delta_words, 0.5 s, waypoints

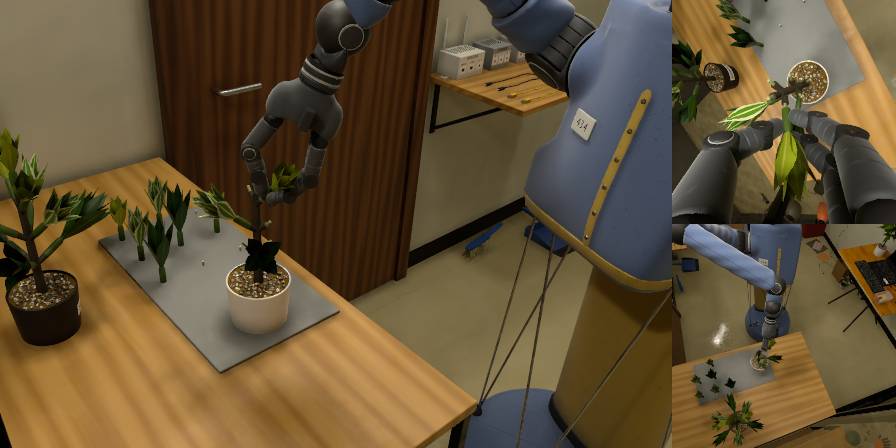R -83 477 868, -39 92 -6, 92 39 4, 1, tips 0 -11 176, 15 15 178, -15 10 177. Base. Camera 772, 2 53 85, 100 -4 0

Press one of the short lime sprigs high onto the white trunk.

R left 4 down 7 away 4 close 1t500508497i500488495m500499500 B500500500
